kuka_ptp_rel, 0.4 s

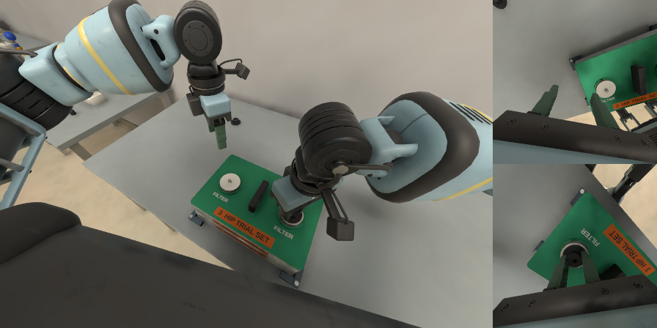R joints 118 22 -84 122 -87 95 61, 364 -45 940, 0 0 -100, -63 78 0, 25. L joints 123 38 -80 105 98 -102 17, 487 170 1008, -1 0 -100, -77 -64 0, 61. Torso joints 390. Base. Camera 194 19 1287, 61 15 -78, 25 -97 0

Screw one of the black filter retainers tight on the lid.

R: PTP_REL {A1 -0.08, A2 0.11, A3 0.07, A4 0.10, A5 -0.06, A6 -0.03, A7 14.25}
R: GRIP(0.0)
